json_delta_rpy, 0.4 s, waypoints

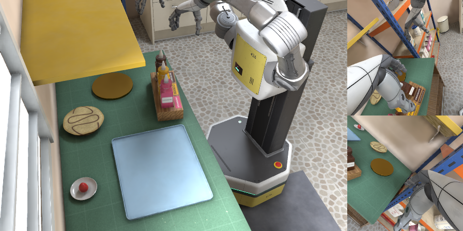R 407 -419 1064, 0 0 -100, 100 0 0, 104, tips 9 -10 133, 25 112 135, 7 113 135, -11 113 131. L 382 -110 1113, 0 0 -100, -57 82 0, 84, tips 10 -1 134, 25 -101 135, 6 -101 135, -11 -102 132. Base. Camera 960 938 1815, -31 -63 -71, -90 44 0

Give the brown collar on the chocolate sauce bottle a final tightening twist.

{"done": true}
